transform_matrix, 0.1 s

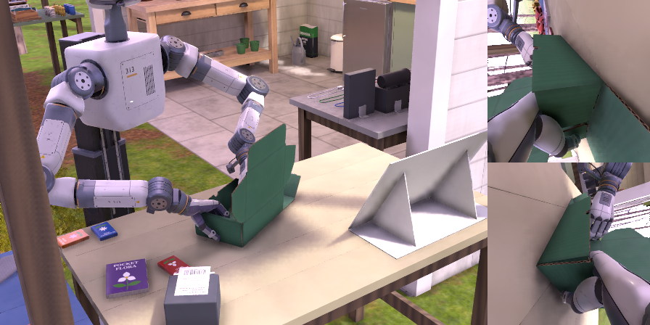R 534 -185 18, 56 5 -83, 7 99 11, 6, tips 12 35 124, 21 55 124, 4 57 124, -13 59 121, -28 61 109. L 560 35 39, 81 0 -59, 0 100 0, 31, tips 15 -23 124, 21 -69 126, 4 -69 125, -12 -69 121, -28 -71 109. Base. Camera 1417 -1355 880, -51 76 -40, 84 54 -5
right matrix: -0.826 0.072 0.558 0.534 0.118 0.992 0.047 -0.185 -0.550 0.105 -0.828 0.018; gripper: 0.006; thumb: 0.012 0.035 0.124; index: 0.021 0.055 0.124; middle: 0.004 0.057 0.124; ring: -0.013 0.059 0.121; little: -0.028 0.061 0.109
left matrix: -0.591 -0.004 0.806 0.560 -0.003 1.000 0.002 0.035 -0.806 -0.001 -0.591 0.039; gripper: 0.031; thumb: 0.015 -0.023 0.124; index: 0.021 -0.069 0.126; middle: 0.004 -0.069 0.125; ring: -0.012 -0.069 0.121; little: -0.028 -0.071 0.109
base: 0.000 0.000 0.000

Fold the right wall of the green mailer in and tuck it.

right matrix: -0.815 0.058 0.576 0.533 0.107 0.993 0.052 -0.186 -0.569 0.104 -0.815 -0.004; gripper: 0.000; thumb: 0.016 0.049 0.120; index: 0.020 0.051 0.122; middle: 0.004 0.056 0.124; ring: -0.012 0.057 0.121; little: -0.028 0.059 0.109
left matrix: -0.595 -0.004 0.804 0.563 -0.002 1.000 0.003 0.034 -0.804 0.000 -0.595 0.037; gripper: 0.030; thumb: 0.015 -0.024 0.124; index: 0.021 -0.070 0.126; little: -0.028 -0.072 0.110
